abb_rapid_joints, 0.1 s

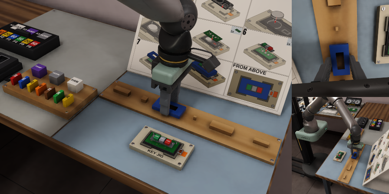R joints 9 45 -19 84 16 55 58, 597 -218 27, 0 0 -100, -100 1 0, 38. Torso joints 394. Camera 36 -449 510, 70 37 -61, 49 -87 3
MoveAbsJ [9.3,44.5,-18.6,83.6,15.7,54.5,58.3], vmax, fine, tool0;
g_MoveTo 37.9;
Set_torso [393.9];

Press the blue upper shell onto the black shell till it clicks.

MoveAbsJ [9.3,42.7,-19.0,84.5,15.3,55.3,58.0], vmax, fine, tool0;
g_MoveTo 26.5;
